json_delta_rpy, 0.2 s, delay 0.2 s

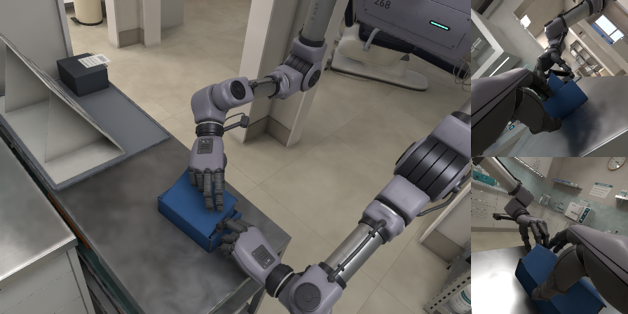R 448 -119 84, 12 42 -90, 78 53 35, 82, tips 15 -5 124, 25 92 125, 5 93 125, -11 40 66, -27 38 59. L 490 -36 42, 2 -74 -67, 7 67 -74, 45, tips 15 -17 125, 23 -77 126, 5 -77 126, -11 -40 66, -27 -38 59. Base. Camera 858 199 697, -60 -43 -68, -68 72 15

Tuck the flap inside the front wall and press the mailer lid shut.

{"right": {"position": {"x": 0.5, "y": -0.9, "z": 4.3}, "rotation": {"roll": 3.0, "pitch": -6.2, "yaw": 1.1}, "grip": 0.76, "thumb": {"thumb_x": 0.0, "thumb_y": 4.2, "thumb_z": 1.0}, "index": {"index_x": 0.5, "index_y": -1.3, "index_z": 0.0}}, "left": {"grip": 0.31}}
